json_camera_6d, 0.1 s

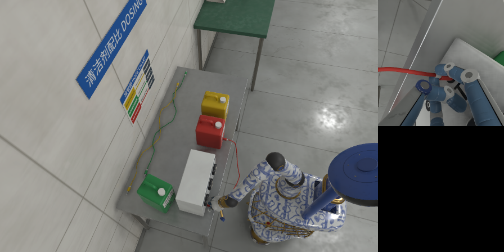R 131 496 1691, -40 36 84, -87 -43 -23, 20, tips 0 28 101, 10 -9 142, -10 -8 142. Base. Camera 2559, -8 -52 -85
{"arm": {"position": [0.131, 0.496, 1.691], "rotation": [-0.283, 0.829, -0.483, -0.871, -0.433, -0.233], "gripper": 0.020, "thumb": [0.000, 0.028, 0.101], "index": [0.010, -0.009, 0.142], "middle": [-0.010, -0.008, 0.142]}, "base": [0.000, 0.000, 0.000]}

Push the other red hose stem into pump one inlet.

{"arm": {"position": [0.121, 0.493, 1.693], "rotation": [-0.285, 0.826, -0.486, -0.867, -0.438, -0.237], "gripper": 0.007, "thumb": [0.000, 0.028, 0.102], "index": [-0.007, -0.001, 0.136], "middle": [0.006, -0.003, 0.137]}, "base": [0.000, 0.000, 0.000]}
